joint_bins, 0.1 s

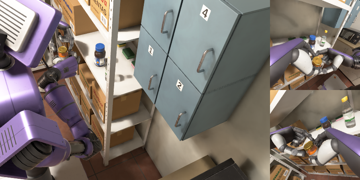R joints 36 -11 -88 107 -23 -72 133, 407 470 73, 10 92 -38, 99 -11 0, 63, tips 26 36 217, 41 125 219, 11 126 219, -18 75 98, -39 73 89. L joints -4 135 -47 128 -139 -44 -91, 409 488 131, -17 -67 -72, -96 26 -1, 45, tips 26 -33 218, 26 -131 219, 11 -77 128, -18 -70 114, -38 -69 103. Torso joints 566. Camera 72 -918 1320, 39 55 -74, 88 -47 11

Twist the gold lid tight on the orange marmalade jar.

127 126 127 127 125 125 129 74 128 128 128 128 128 128 128 128 128 128 128 128 128 128 128 131 127 125 130 131 130 126 68 128 128 128 128 128 128 128 128 128 128 128 128 128 128 129 128
